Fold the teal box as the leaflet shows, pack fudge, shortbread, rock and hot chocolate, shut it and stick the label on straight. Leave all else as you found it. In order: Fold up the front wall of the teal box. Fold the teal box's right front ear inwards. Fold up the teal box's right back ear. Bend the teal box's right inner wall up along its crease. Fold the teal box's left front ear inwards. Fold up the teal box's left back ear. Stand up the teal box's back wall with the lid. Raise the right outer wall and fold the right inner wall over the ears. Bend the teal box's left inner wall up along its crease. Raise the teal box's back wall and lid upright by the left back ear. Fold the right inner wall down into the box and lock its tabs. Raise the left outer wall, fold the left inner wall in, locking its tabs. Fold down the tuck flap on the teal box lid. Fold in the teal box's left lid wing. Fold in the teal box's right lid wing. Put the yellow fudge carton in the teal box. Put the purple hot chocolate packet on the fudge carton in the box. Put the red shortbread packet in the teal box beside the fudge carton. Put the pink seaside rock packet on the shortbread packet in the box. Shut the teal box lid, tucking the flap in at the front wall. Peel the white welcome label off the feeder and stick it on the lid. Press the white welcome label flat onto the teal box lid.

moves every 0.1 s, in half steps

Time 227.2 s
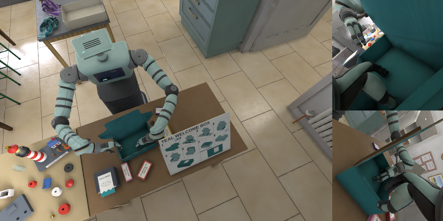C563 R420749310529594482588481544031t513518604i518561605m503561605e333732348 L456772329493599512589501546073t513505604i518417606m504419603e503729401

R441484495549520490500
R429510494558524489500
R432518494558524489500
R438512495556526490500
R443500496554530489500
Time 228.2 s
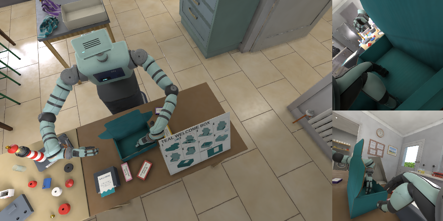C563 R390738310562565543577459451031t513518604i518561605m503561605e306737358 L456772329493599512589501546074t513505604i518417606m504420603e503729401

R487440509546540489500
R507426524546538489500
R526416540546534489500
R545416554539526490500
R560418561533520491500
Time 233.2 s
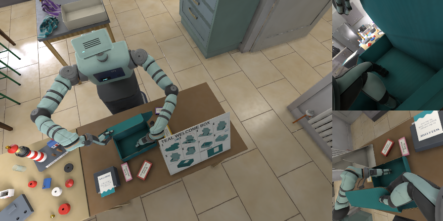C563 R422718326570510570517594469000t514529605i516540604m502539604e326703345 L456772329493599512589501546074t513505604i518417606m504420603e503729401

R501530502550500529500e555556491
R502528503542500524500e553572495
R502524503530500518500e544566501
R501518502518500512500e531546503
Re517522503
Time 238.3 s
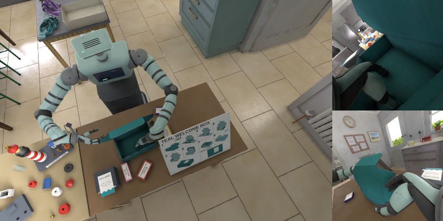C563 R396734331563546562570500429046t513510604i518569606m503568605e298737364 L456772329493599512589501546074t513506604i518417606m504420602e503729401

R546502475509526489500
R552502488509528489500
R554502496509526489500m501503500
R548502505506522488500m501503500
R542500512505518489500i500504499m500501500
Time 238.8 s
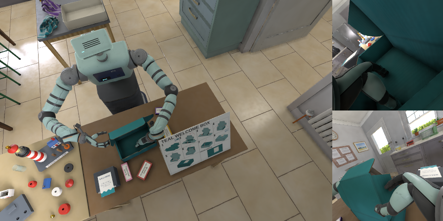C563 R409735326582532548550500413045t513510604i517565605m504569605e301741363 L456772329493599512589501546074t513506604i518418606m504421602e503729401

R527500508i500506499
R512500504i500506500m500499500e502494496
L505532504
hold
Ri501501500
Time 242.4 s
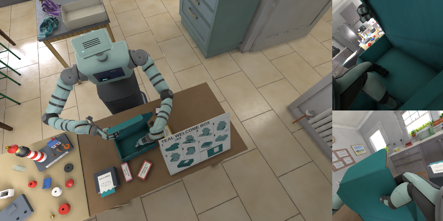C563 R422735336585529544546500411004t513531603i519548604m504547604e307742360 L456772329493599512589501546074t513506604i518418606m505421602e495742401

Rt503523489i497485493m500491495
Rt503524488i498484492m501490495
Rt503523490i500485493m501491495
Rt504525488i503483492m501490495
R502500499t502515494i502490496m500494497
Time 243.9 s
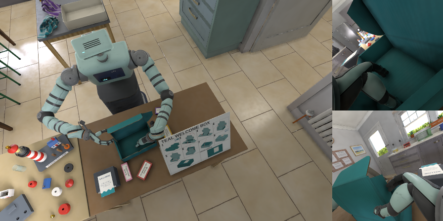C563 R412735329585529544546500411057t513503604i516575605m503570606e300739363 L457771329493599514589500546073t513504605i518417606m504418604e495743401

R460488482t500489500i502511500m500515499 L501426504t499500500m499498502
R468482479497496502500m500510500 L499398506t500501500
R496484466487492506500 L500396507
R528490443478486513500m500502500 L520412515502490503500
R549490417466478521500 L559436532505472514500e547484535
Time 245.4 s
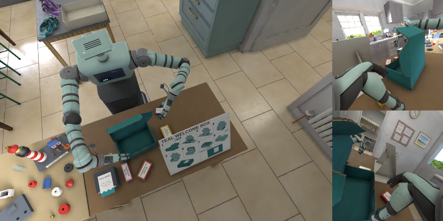C563 R432738302517592534598483497076t512495604i517583605m503583605e361713346 L482741372441579485494514599075t513505605i518417606m503417605e525736465

R516530565473446517500 L426486582506468540500e477518589
R516530565473446517500 L442474550509486547500e481520543
R515528560476450514500 L466472521510502549500e489524508
R513524550482458513500 L484476502509512540500
R508516536487470509500 L494482492507512527500
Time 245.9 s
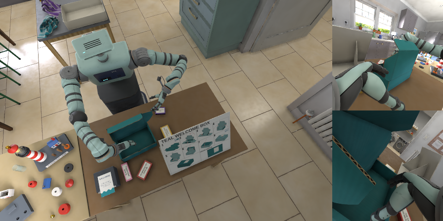C563 R436746316492599515590500543076t512495604i517583605m503583605e369715348 L471735381416552487486501599075t513505605i518417606m503417605e521740477

R501504519 L498490497
L497496502500502503500
hold
R497498502500500500500
L498498501
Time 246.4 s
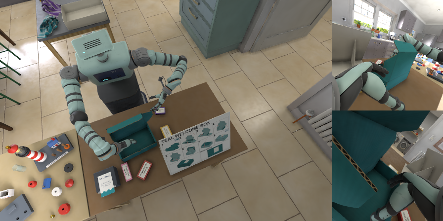C563 R436747318491599513589502546076t512495604i517583605m503583605e370715349 L471734381414550489487500599075t513505605i518417606m503417605e521741476

hold
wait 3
L498496504
hold
L497498502
hold
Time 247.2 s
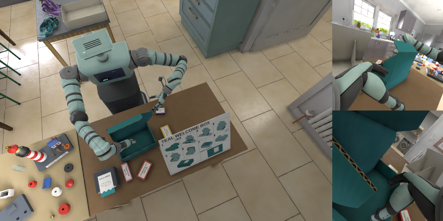C563 R436747317491599513589502546076t512495604i517583605m503583605e370715349 L471734381414550489487500599075t513505605i518417606m503417605e521741476

hold
R498512504 Lt500499500m500501500
R499528506 Lt500494500i500505500m500506500
R498548504 Lt500489500i500510500m500512500
R497562502 Lt500489500i500510500m500512500
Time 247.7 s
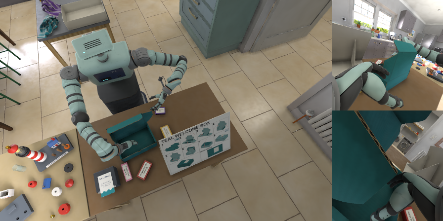C563 R437755318491599513589502546076t512495604i517583605m503583605e370719349 L471734381414550489487500599059t513497605i518425606m503425605e521741476

R497568502 Lt500491500i500508500m500505500
R498566504 Lt500497500i500502500m500504500
R498554504 Lt500497500i500502500
R495540503 Lt500499500i500499500m500501500
R495528503 Lt500487498i500507499m500504499
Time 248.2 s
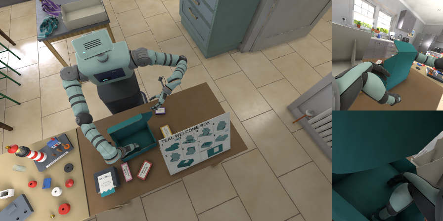C563 R437770318491599513589502546076t512495604i517583605m503583605e371726352 L471734381414550489487500599048t513491605i518429606m503431605e521741476

R495522503 Lt500499500i500502500m500501500
R495528503 Lt500490499i500506499m500504499
R494534502 Lt500506500i500498500m500499500
R494532502m500501503 Lt500505500m500498500
R494532502500498507500
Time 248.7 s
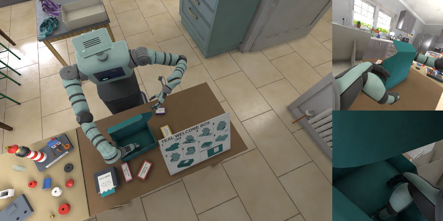C563 R437772318495599513589499546076t513494604i517583605m504582602e372727352 L470734382414550489487500599044t513488604i518432606m503432605e521741476

Rt500501501m499502505
Rt500502501m499503505
Rt500503501
Rm499504505
Rt499503500m498505505 L501496494
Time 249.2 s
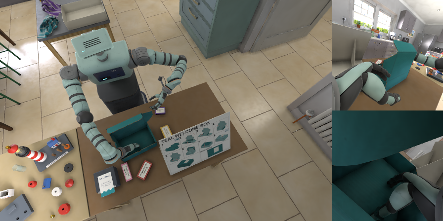C563 R437771318496599513589498546075t513495605i517583605m504581604e373727352 L470734382414550489487500599046t513490604i518431606m503431605e521741476

L501496492
hold
Rm498505504
R495534503
hold
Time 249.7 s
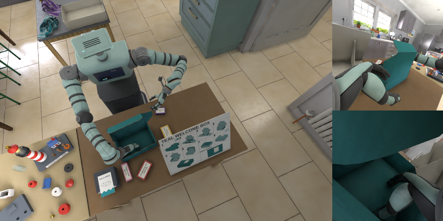C563 R437771318497599514589497546075t514496604i517583605m504582605e372727352 L470734381414550489487500599046t513490604i518431606m503431605e521741475

Rt498502500m497505503 L500498493
L492498481
Rm497506503 L485500469
L490500458500496503500
Rm496506502 L500500451499494506500
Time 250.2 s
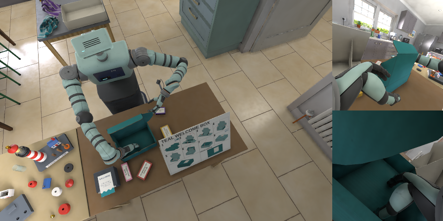C563 R437771318497599514589496546075t513496604i517583605m504583606e372727352 L468734374414549487486500599046t513490604i518431606m503431605e523741469

L511502450499490508500
Rt497501500m496506502 L518502448499484513500
L509502447498478514500e492524474
L496502446496474515500
Rm496507502 L484502450496472515500
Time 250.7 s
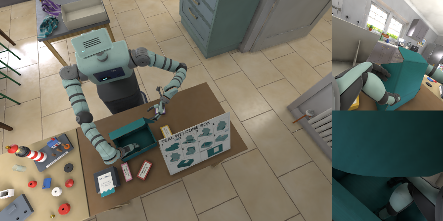C563 R437771318497599514589496546075t513496604i517583605m504583605e372727352 L469734362412539473470500596045t513490604i518431606m503433605e521746461

L473502455495474513500m501497501
L469502463494478512500m501497501
L470502472494484509500m500499500
L483500483498492504500i501495500
Rt497501501 Li501495500m500501500
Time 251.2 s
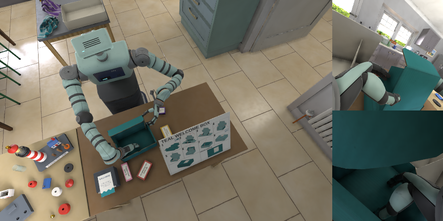C563 R437771318497599514589497546075t513496604i517583605m504583605e372727352 L463734354415529456454500589046t513490604i518432605m504430605e515755454

Rm495508502
hold
Rt498501500
L498502494t500496500i500503500m500504500
L490506482t500495500i500505500m500505500
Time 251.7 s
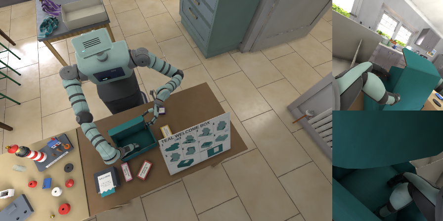C563 R437771318497599513589497546074t512496605i517583605m503583605e372727352 L462734353415529456454500589044t513489604i518431605m504433606e515755454

L482508474t500495500i500505500m500506500
Rt499500499 L475504478t500496500i500505500m500506500
Rm495509502 L476500487t500501500i500505500m500506500
L480500489i500499500m500506500
L484500492t500499500i500499500m500501500
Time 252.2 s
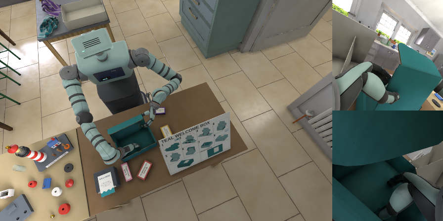C563 R437771318497599514588497546075t512496604i517583605m503583605e372727352 L456735350415530456454500589035t513487604i518436605m504442606e512759447

L485500496t500492499i500503500m500501499
L486500498
L488500496
L489500495t501494499i500505499m500503499
Rt500500501 L490500497t501494499i500505499m500504499
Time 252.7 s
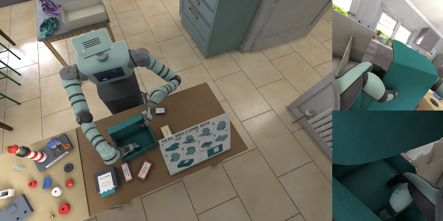C563 R437771318497599514588496546075t512496604i517583605m503583605e372727352 L452735350415529456454500589025t512480604i518441605m504443604e510760445

L492498499t501493499i500505499
L493498500t501493499i500505499m500503500
L494500499t501492499i500505499m500504500
Rt500500499m495510501 L497500500t501493499i500506499m500504500
L497500500t502492498i500506499m500505499
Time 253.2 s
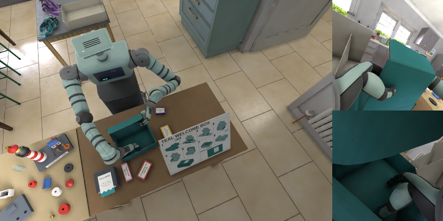C563 R437771318497599513588497547075t512496605i517583605m503583605e372727352 L451734351415529456454500589013t512473603i518446604m504447604e509761444

Lt502492498i500507499m500505499
Lt502491498i500507499m500506499
Lt502491498i500507498m500505498
Lt502491497i499507497m500506498
Rt501499500 Lt502489497i499508497m500506498
Lt502488496i499509497m500507498
L503500498t502491497i500506498m500504498
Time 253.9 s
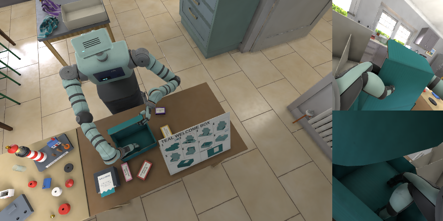C563 R437771318496599513588497547075t512496604i517583605m503583605e372727352 L450734351415529456454500589005t512469603i517451604m503452604e509761444

L506500501t501498499i500502499m500501499
L511498505t500501500i500499500m500499500
Rm495509502 L520498503t500501500i500498500m500498500
L527500503t500502500i500498500m500498500
L530500504i500498500m500498500
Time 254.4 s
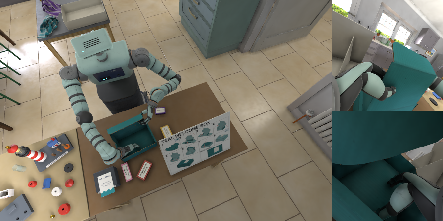C563 R437771318497599513588497547075t512496604i517583605m503583605e372727352 L454734352415529456454500589013t512474603i517447604m503449605e511760447

L528502505t500506500i500494500m500492500
R498534504 L527502508t500514500i501485500m501485499
L529502509t500522500i501478500m501481500
L528500512t500524500i501473498m500480500
R498530504 L529500514t500520501i500478499m500482501
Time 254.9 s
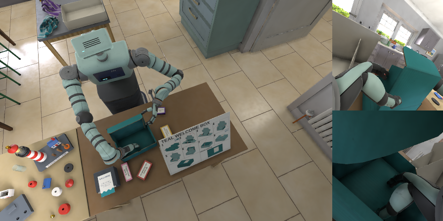C563 R437771318497599514588497547075t512496604i517583605m503583605e372727352 L461734355415529456454500589063t512498604i518419604m504426605e515756454

R498510504 L539494517t500516499m500482500
R498484504t501499501 L544490518499502498500e518472539
R501450504 L538498505494514487500m500493500e519464521
R499416506t500501500m501498499 L529508492490526475500e519462496
R496402508m504494499 L526512484485534469500e512476475
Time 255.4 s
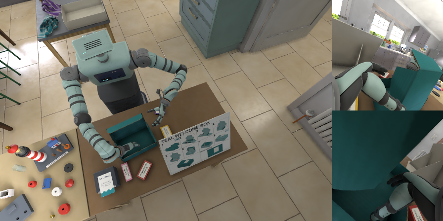C563 R437761317492599513588501547080t513495605i517583605m499591607e371723350 L471735356414536464464508593080t512510603i518410604m504410605e521747460

R488404504498502501500m504492499 L528516480483538465500e502498457
R472410495500508500500 L528516478483540463500e492510444
R452414485500516500500m501497499 L525516477482542461500
R429422476497524500500 L523516481482542461500
R410432470496530498500 L522516482483542463500
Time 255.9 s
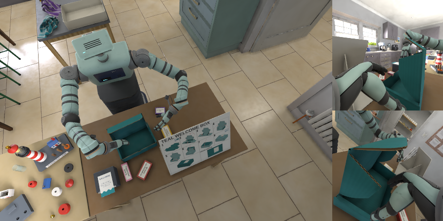C563 R425735313494599511594502533074t513496604i517583605m503583605e359715345 L480741351423563490512530595080t512510603i518410604m504410605e520747447

R404436468498532497500 L523514481483540463500
R404436468498532497500 L523516481482540461500
R405438466496532498500 L525516483482540461500
R404440472496534498500 L525516483483540463500
R401446494496540498500 L525516483483540463500
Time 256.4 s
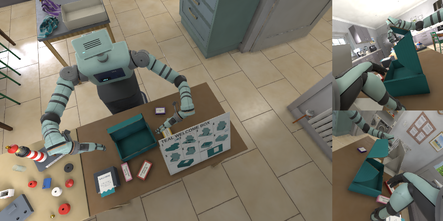C563 R402720305499600509600500505075t513496604i517583605m503583605e333709344 L487745346445583502553533578080t512510603i518410604m504410605e518741430

R401460523495546496500 L525516483482540461500
R416484562495548496500 L523516484484540460500
R435504592495548496500 L523518484485538462500
R454508605495548496500 L524516486486536466500
R469500605494550495500 L522514489488528472500
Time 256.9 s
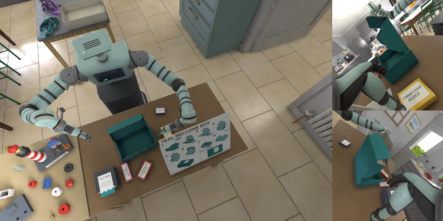C563 R381716325506600500589495455075t513496604i517583605m503583605e299708356 L496751340480598502588517544080t512510603i518410604m504410605e514733417

R489476589494552495500 L513508494492516486500
R508452570495554496500
R522432553495556496500
R529426538494552495500
R526438526495540496500
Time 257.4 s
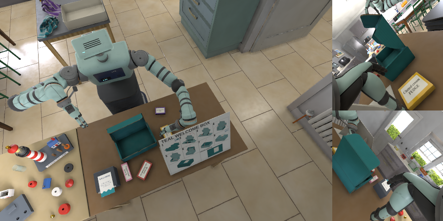C563 R385701340507599489557487419075t513496604i517583605m503583605e297690361 L497752340484599501591514539080t512510603i518410604m504410605e513732414

R517454517496528498500
R508476511498514497500
R501492504
hold
R498498501
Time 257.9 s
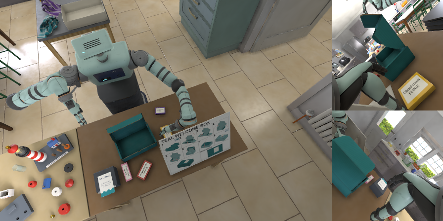C563 R386697342507599487549486414075t513496604i517583605m503583605e302683359 L497752340484599501591514540080t512510603i518410604m504410605e513732415

hold
hold
R498498504 L499498506
R497496507 L500498507
R497496507 L499498506
hold
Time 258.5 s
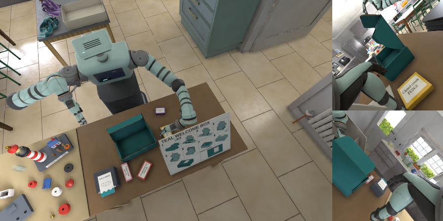C563 R386697342507599488549486414075t513496604i517583605m503583605e302683360 L497752340484599501591514540080t512510603i518410604m504410605e514732415

hold
hold
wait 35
L495510513t500492502i500508502m500504500
L488526525t500491502i500510502m500505500
L486540532500498500500t500492501i500508501
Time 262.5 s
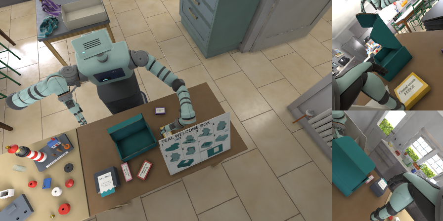C563 R386697342507599488549486414075t513496604i517583605m503583605e302683360 L496755342484599501591514540080t512507604i518415605m504412605e515735418

L484550533m500505500
L489550522500500500500m500505500
L496542508m500505500
L498536501t500496500i500503500m500501500
L498530501t500501500i500499500m500501500
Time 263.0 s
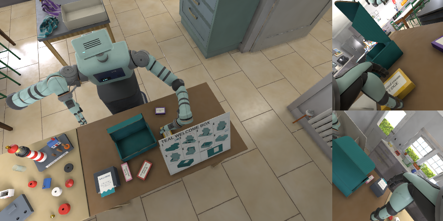C563 R386697342507599488549486414075t513496604i517583605m503583605e302683359 L494769347484599501590514540067t513500605i518421605m504420605e514743424

L498518504t500501500i500499500
hold
hold
hold
Lt502498500i500502500m500503500
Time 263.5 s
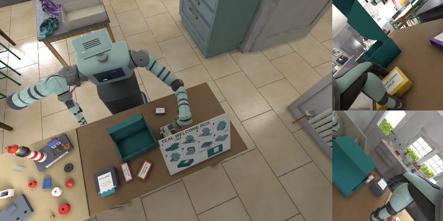C563 R386697342507599488549486414075t513496604i517583605m503583605e302683359 L494771347485599501590514540067t512500605i518420605m504420605e513744424

L501500502t501496500i500505500m500505500
Lt501495500m500505500
Lt501495500i500505500m500505500
L498500501t501494500i500505500m500505500
Lt501494500i500505500m500505500
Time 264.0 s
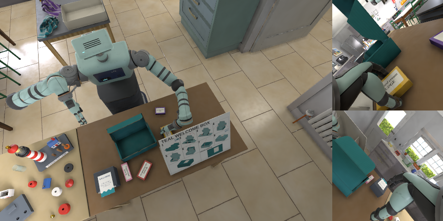C563 R386697342507599488549486414075t513496604i517583605m503583605e302683359 L494771347485599501590513540058t512498604i518427605m504427605e513744424

Lt500494500i500505500m500505500
Lt500497500i500501500m500505500
Lt500495501i500501500m500501500
Lt500493501i500502500
Lt500492501i500503500
Lm500501500
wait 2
L498476501
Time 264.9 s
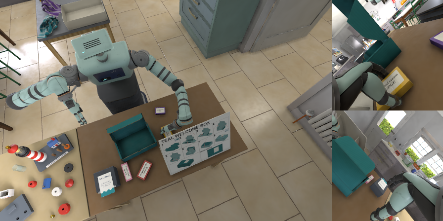C563 R386697342507599487549486414075t513496604i517583605m503583605e302683359 L494771347485599501590513540054t512496605i518430605m504429606e513744424

L498450501
L500422503e511468488
L498404501
L503400490500496500500
L503408476500492500500
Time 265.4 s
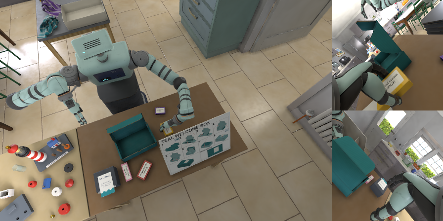C563 R386697342507599487549486414075t513496604i517583605m503583605e302683360 L495749345485599501590514542053t512495605i518429605m504429606e517734421

L483448448500486500500
L458488427500484500500
L420504434
L390506455
L383504470497504500500
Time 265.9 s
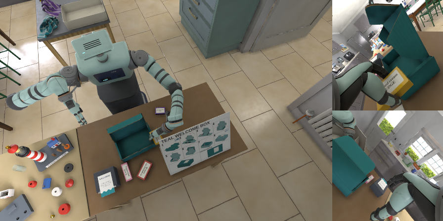C563 R386697342507599488549486414075t513496604i517583605m503583605e302683359 L479746331485599500586513549053t512495605i518429605m504429606e509731408

L388502476497506500500
L409502481498504501500
L438502488
L468498496498502501500e477510485
L488496501
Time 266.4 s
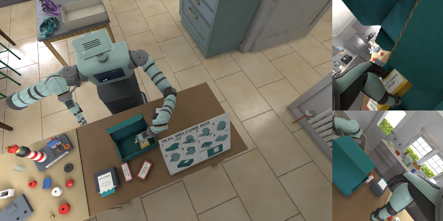C563 R386697342507599488549486414075t513496604i517583605m503583605e302683359 L458747326484599500588514546053t512495605i518429605m504429606e500734401

hold
hold
L493500515
L486508525
L486528522
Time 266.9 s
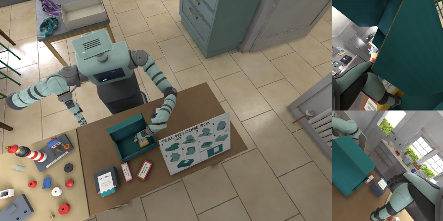C563 R386697342507599488549486414075t513496604i517583605m503583605e302683360 L456749329484599499588514546053t512495605i518429605m504429606e501736402

L492546516
L495558511
L498560504
L500556503
L500546503t501495499m500503499
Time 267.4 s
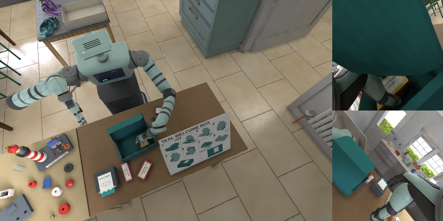C563 R386697342507599488549486414075t513496604i517583605m503583605e302683360 L455764330484599500588514546053t512495605i518429605m504429606e499745407

L500534503
L500522503
L501508502
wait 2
L500498503t500496500m500501500
Lt500499500i500501500
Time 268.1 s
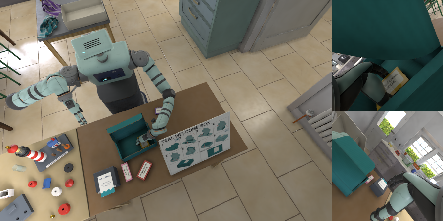C563 R386697342507599488549486414075t513496604i517583605m503583605e302683359 L455770330484599500588514546053t513495604i518429605m504429605e498748408

Lt500501500i500499500m500499500
Li500498500m500499500
Lt500502500i500498500m500498500
Lt500503500i500497500m500497500
Lt500507500i500494500m500494500
Lt500513500i500489500m500489500
Lt500517497i500488499m500486500
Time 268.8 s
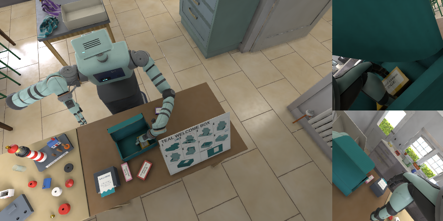C563 R386697342507599488549486414075t513496604i517583605m503583605e302683359 L455770330484599500588514546073t513504605i518418606m504419606e498748408

Lt500515496i500491499
Lt500510496
hold
L500492503t500501499
L500474503t500496502
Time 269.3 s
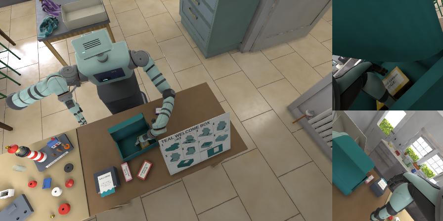C563 R386697342507599488549486414075t513496604i517583605m503583605e302683359 L455769330484599500588514546080t513516600i518412605m504412605e498748408

L498450501t500493503
L500426500
L502408503
L509400509500498500500
L522400517501496502500
